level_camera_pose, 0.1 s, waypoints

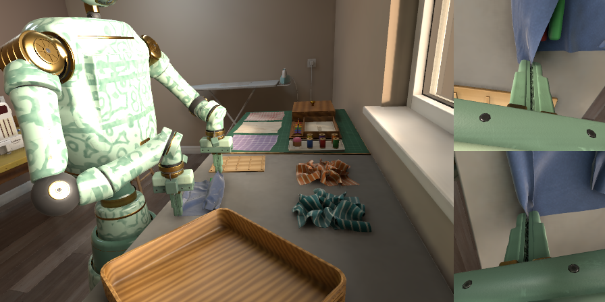R -180 435 758, 0 100 -1, 100 0 1, 2. L -63 413 999, 0 100 1, -98 0 21, 1. Base. Camera 454, -3 33 95, 100 8 0
R455609440500600499600500501002 L484603500500600501402500521001 B500500500

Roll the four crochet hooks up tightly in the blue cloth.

R455609440500600499600500502000 L482602500500600501402500521000
